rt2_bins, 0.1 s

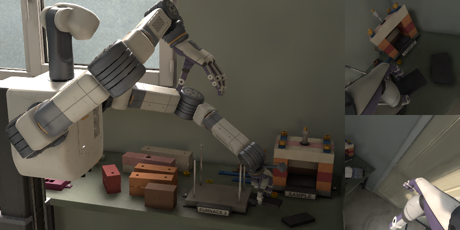R 450 26 544, 0 0 -100, 100 0 0, 96, tips 15 -12 123, 21 106 124, 4 106 125, -13 107 122, -28 104 102. L 614 380 67, 0 0 -100, -23 -97 0, 47, tips 15 -16 124, 24 -77 125, 6 -77 125, -10 -40 60, -21 -40 54. Base. Camera 730 -1313 896, -25 92 -30, 97 26 0

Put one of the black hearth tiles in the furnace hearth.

0 128 128 128 128 128 128 0 128 128 128 128 128 128 128 128 128 128 128 128 128 128 128 126 128 144 128 128 124 171 128 128 128 128 128 128 128 128 128 128 127 126 128 128 127 128 128 128
